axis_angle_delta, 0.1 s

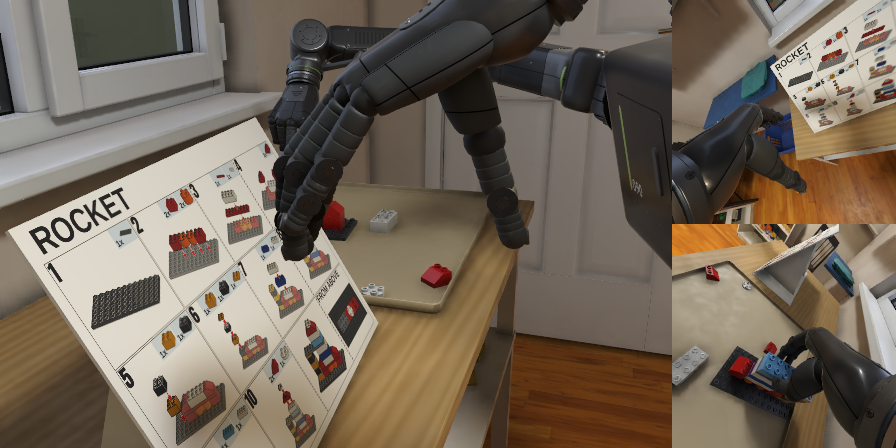R 573 -353 124, 0 1 -100, 15 99 1, 25, tips 14 26 124, 23 66 125, 6 67 125, -10 43 56, -22 42 50. L 399 422 279, 0 0 -100, -100 0 0, 96, tips 15 12 123, 21 -106 124, 4 -106 125, -13 -107 122, -28 -104 102. Base. Camera 400 788 406, 10 -94 -32, -99 -10 -3

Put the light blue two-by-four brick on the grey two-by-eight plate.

right position: 0.0 -0.2 -1.1; rotation: -0.07 0.97 0.23 0.2; gripper: 1.1; thumb: 0.4 3.2 -1.2; index: -0.2 -1.6 -0.5; middle: 0.0 -1.6 -0.6; ring: 0.0 0.0 0.0; little: 0.1 -0.1 0.1
left position: 0.0 0.0 0.0
base: 0.0 0.0 0.0
